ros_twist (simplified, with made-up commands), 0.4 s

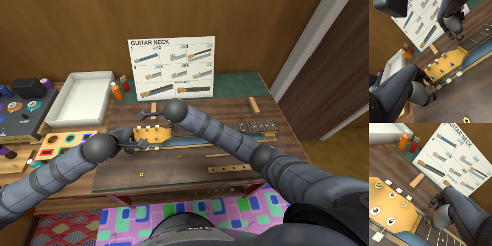R 530 -17 942, 0 0 -100, 100 0 0, 11, tips 15 28 124, 15 65 125, 7 43 74, -10 40 66, -22 39 60. L 437 144 941, 0 0 -100, -100 9 0, 11, tips 15 -28 124, 15 -66 125, 6 -44 74, -10 -41 66, -21 -39 59. Base. Head -9 54. Camera 123 -11 1492, 58 -9 -81, -16 -99 0

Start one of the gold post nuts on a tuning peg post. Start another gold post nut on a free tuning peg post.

right_twist: {linear: {x: 0.021, y: -0.256, z: -0.001}, angular: {x: 0.01, y: 0.02, z: 0.97}}
right_gripper: {position: 0.011}
right_thumb: {thumb_x: 0.000, thumb_y: 0.000, thumb_z: 0.000}
right_index: {index_x: 0.000, index_y: 0.000, index_z: 0.000}
right_middle: {middle_x: 0.000, middle_y: 0.000, middle_z: 0.000}
right_ring: {ring_x: 0.000, ring_y: 0.000, ring_z: 0.000}
right_little: {little_x: 0.000, little_y: 0.000, little_z: 0.000}
left_twist: {linear: {x: -0.059, y: -0.245, z: -0.056}, angular: {x: 0.00, y: 0.00, z: 0.00}}
left_gripper: {position: 0.012}
left_thumb: {thumb_x: 0.000, thumb_y: 0.000, thumb_z: 0.000}
left_index: {index_x: 0.000, index_y: 0.000, index_z: 0.000}
left_middle: {middle_x: 0.000, middle_y: 0.000, middle_z: 0.000}
left_ring: {ring_x: 0.000, ring_y: 0.000, ring_z: 0.000}
left_little: {little_x: 0.000, little_y: 0.000, little_z: 0.000}
cmd_vel: {linear: {x: 0.000, y: 0.000}, angular: {z: 0.000}}
head: {pan: 0.00, tilt: 0.00}
